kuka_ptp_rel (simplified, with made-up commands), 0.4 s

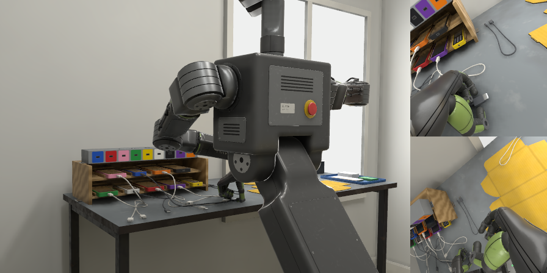R joints 107 79 -103 76 -54 78 -119, 471 -421 266, -3 91 -42, 55 -33 -77, 8, tips 17 31 107, 18 64 108, 7 43 74, -10 40 66, -22 39 59. L joints 67 -11 -107 90 -150 90 -59, 367 -165 -5, 3 -14 -99, -99 -14 -1, 15, tips 17 -26 105, 17 -68 107, 6 -43 75, -10 -40 67, -21 -39 60. Torso joints 422. Base. Camera -738 762 303, 81 -58 -5, -58 -81 1

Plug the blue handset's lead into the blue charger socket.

R: PTP_REL {A1 -0.07, A2 -0.13, A3 -0.03, A4 -0.23, A5 0.08, A6 0.02, A7 -0.11}
R: GRIP(8.3)
L: PTP_REL {A1 -0.11, A2 -0.02, A3 -0.04, A4 -0.25, A5 -0.06, A6 -0.18, A7 -0.09}
L: GRIP(9.1)
L: SET_thumb({thumb_x 0.8, thumb_y -4.7, thumb_z 0.4})
L: SET_index({index_x 0.0, index_y 3.8, index_z -0.1})
